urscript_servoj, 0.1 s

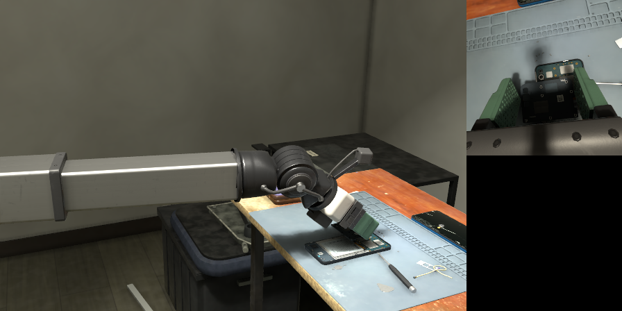R joints -79 90 271 257 15 -41 161, 148 1189 47, -2 76 -64, 100 2 0, 68. Camera 882 647 487, -88 35 -33, 37 93 0
servoj([-1.3720, 1.5690, 0.271, 0.257, 0.2537, -0.7242, 2.8091])
rq_move(71)

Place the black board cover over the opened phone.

servoj([-1.3576, 1.5657, 0.274, 0.259, 0.2679, -0.7233, 2.7894])
rq_move(79)
